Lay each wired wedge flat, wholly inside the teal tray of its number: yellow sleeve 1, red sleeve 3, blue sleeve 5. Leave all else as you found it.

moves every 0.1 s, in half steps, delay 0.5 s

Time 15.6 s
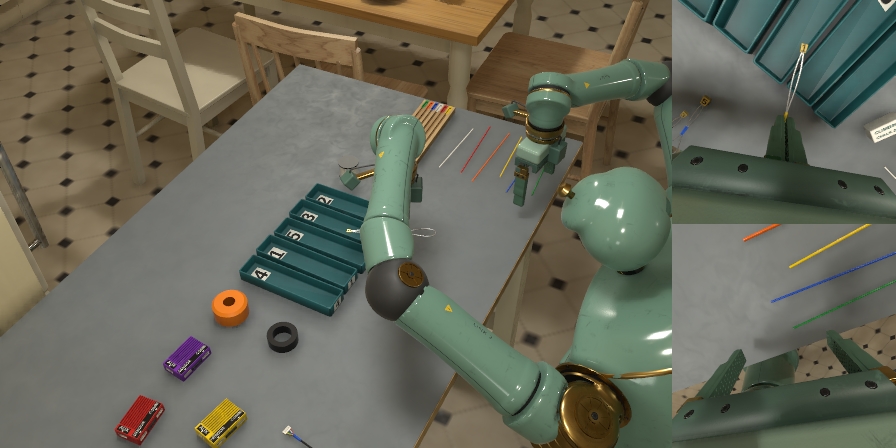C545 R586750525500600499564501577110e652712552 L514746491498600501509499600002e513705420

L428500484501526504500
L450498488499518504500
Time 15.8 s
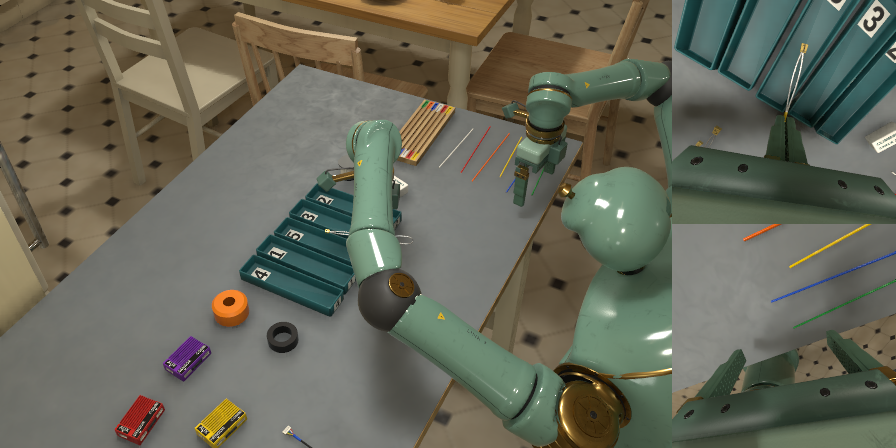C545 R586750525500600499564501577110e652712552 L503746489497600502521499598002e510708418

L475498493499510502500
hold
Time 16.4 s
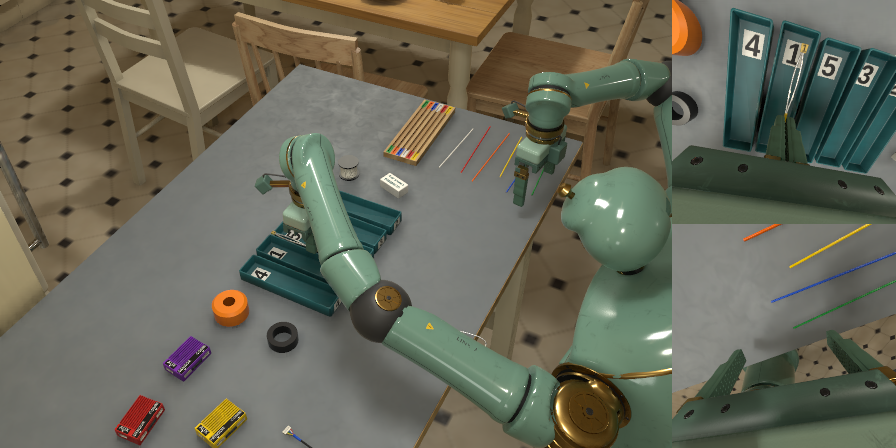C545 R586750525500600499564501577110e652712552 L477746483496600503549499587002e508715420

hold
hold
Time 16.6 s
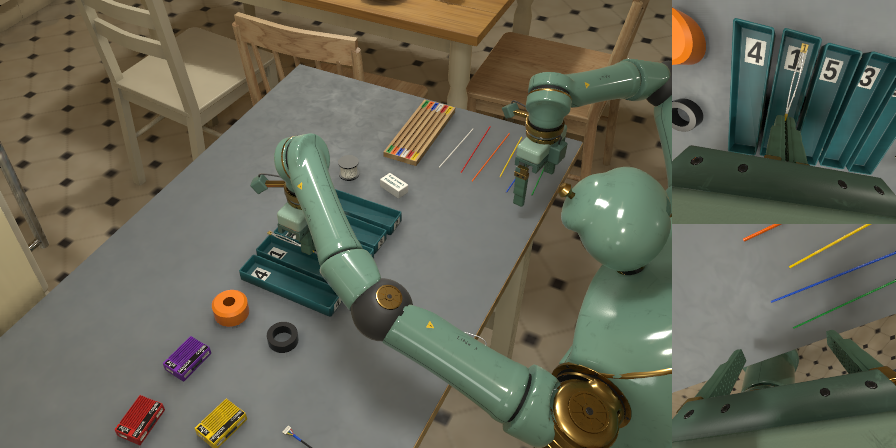C545 R586750525500600499564501577110e652712552 L476746483496600503551500586002e508715420

L500514500
L498534501
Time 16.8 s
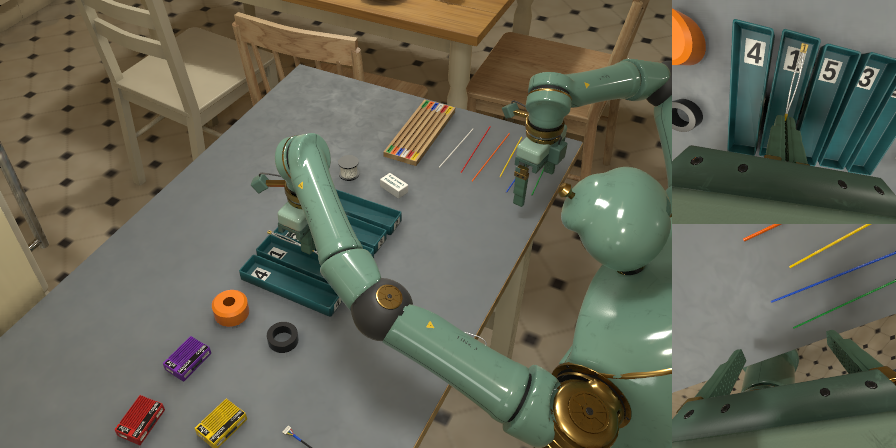C545 R586750525500600499564501577110e652712552 L476746483496600503551500586002e508715420

L498548499
L499548498
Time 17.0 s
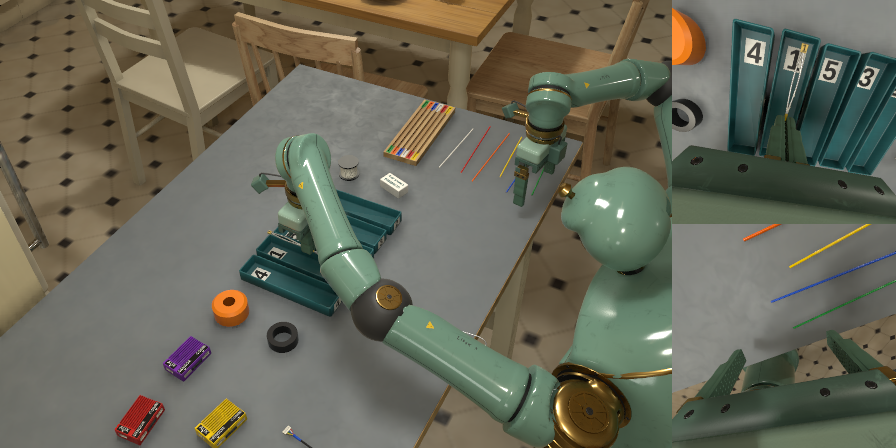C545 R586750525500600499564501577110e652712552 L476746483495600503551500586002e508715420

L502536499
L502520499
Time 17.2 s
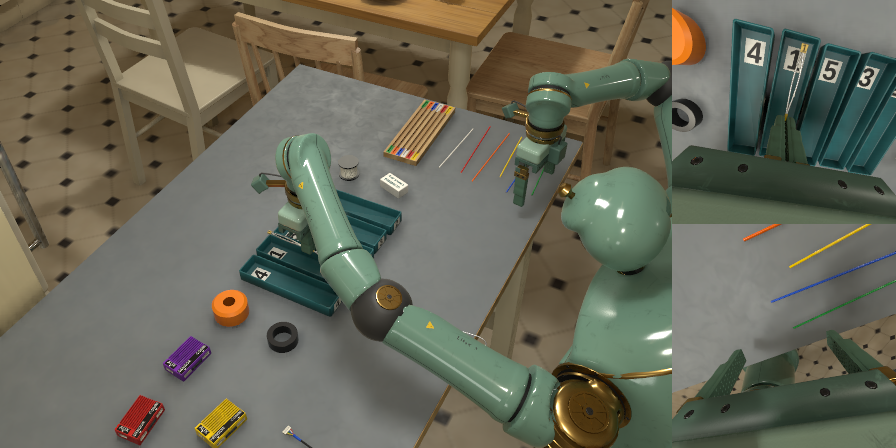C545 R586750525500600499564501577110e652712552 L476746483495600503551500586002e508715420

L502508499
hold
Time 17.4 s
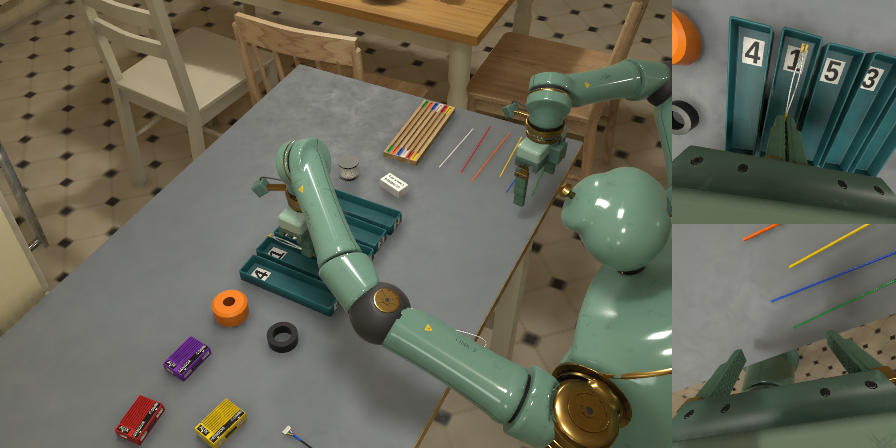C545 R586750525500600499564501577110e652712552 L475750483495600503551500586002e507717419

hold
L502498499500498500510
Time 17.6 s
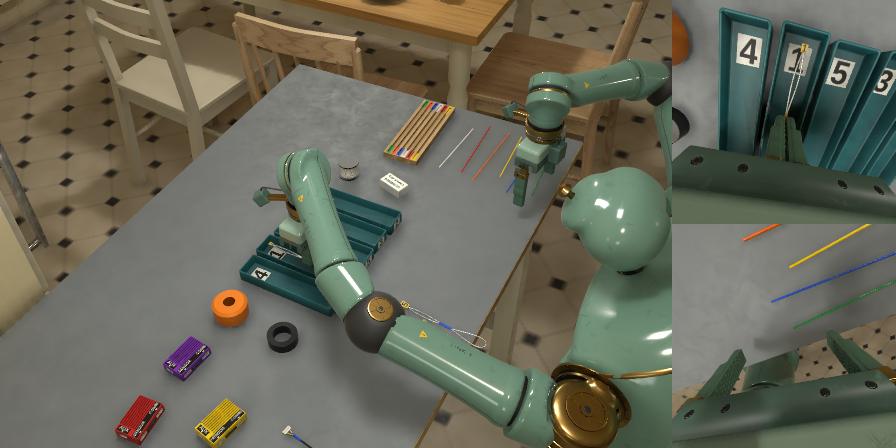C545 R586750525500600499564501577110e652712552 L475754483495600503551500586002e505720418

L502498499500498500508
hold
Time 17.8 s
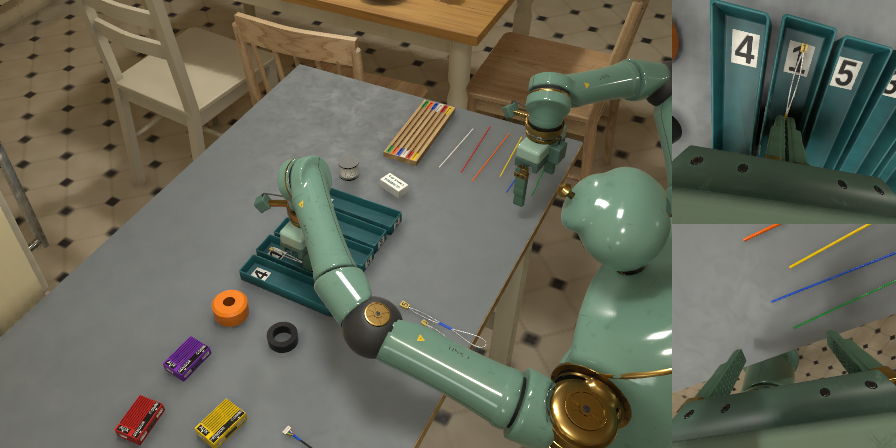C545 R586750525500600499564501577110e652712552 L475758483495600503551500586002e504722417

hold
hold
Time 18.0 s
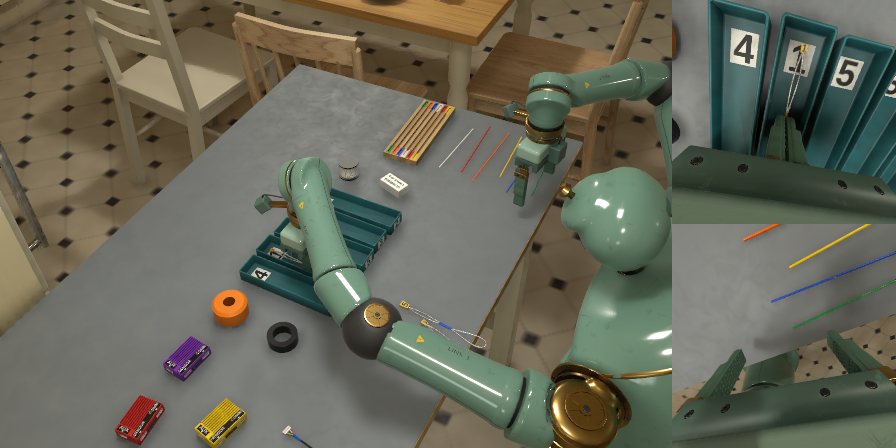C545 R586750525500600499564501577110e652712552 L475759483495600503551500586002e504722417

hold
L499470498
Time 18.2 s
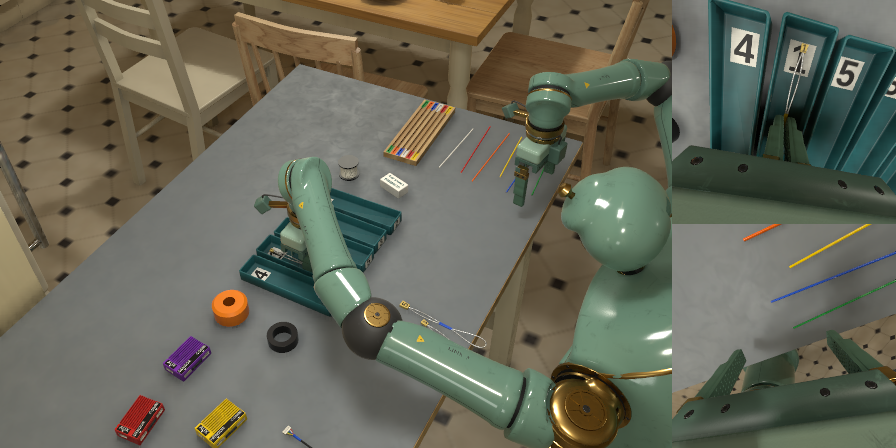C545 R586750525500600499564501577110e652712552 L475759483495600503550500587012e504722417

L505444494
L530436480500504500500
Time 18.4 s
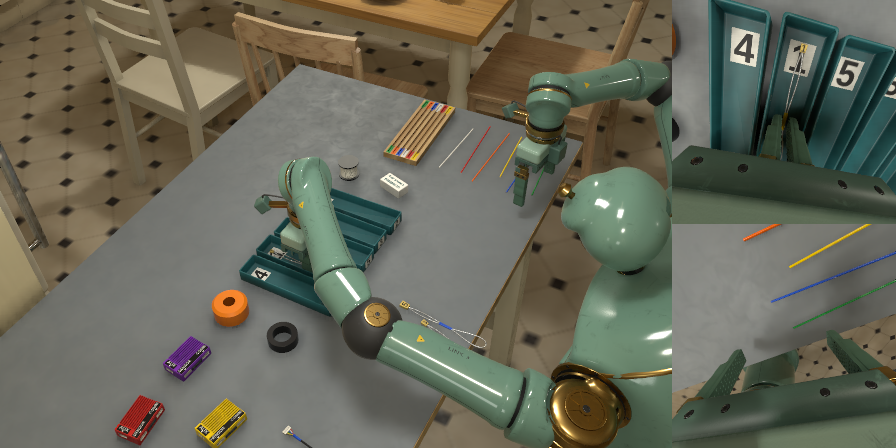C545 R586750525500600499564501577110e652712552 L475759483495600503550500587009e504722417

L551446463500506500504
L568470450500508500500e482482426
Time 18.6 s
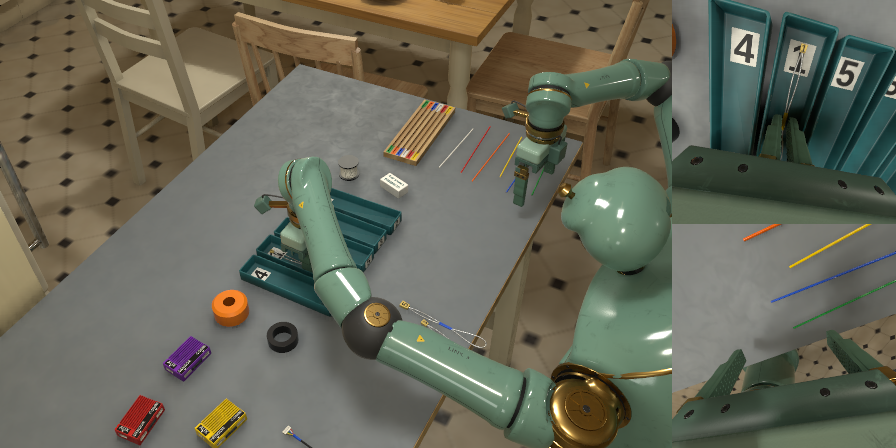C545 R586750525500600499564501577110e652712552 L475759483495600503550500587009e504722417

L580496442500508500500e478496421
L586510438499508498500
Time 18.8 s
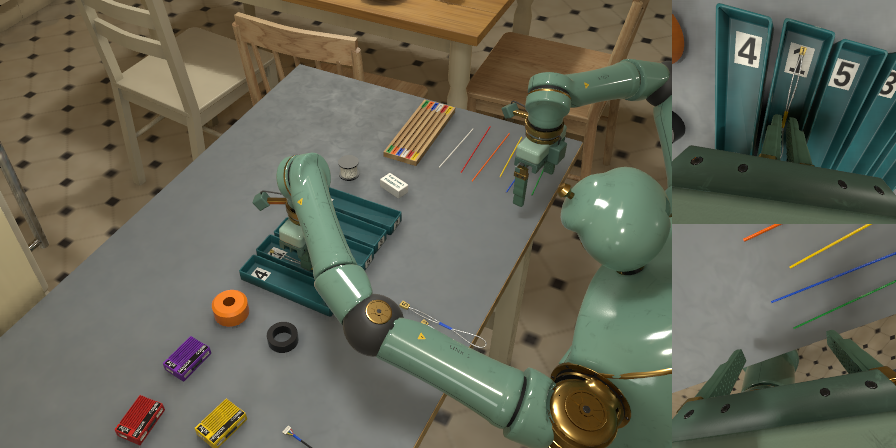C545 R586750525500600499564501577110e652712552 L475754483495600503550500587009e505721417

L585510436499510496500
L588508438499510496500
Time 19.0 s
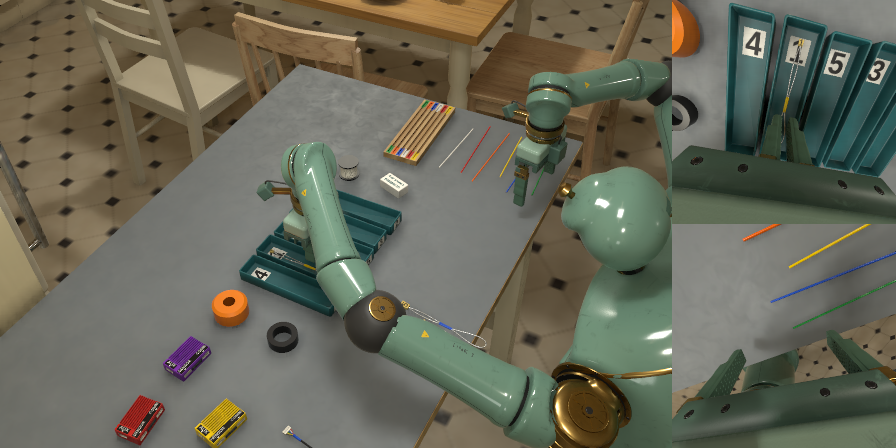C545 R586750525500600499564501577110e652712552 L479748481495600503552500586009e505717416

L588510438498508499500
L588510438498508499500
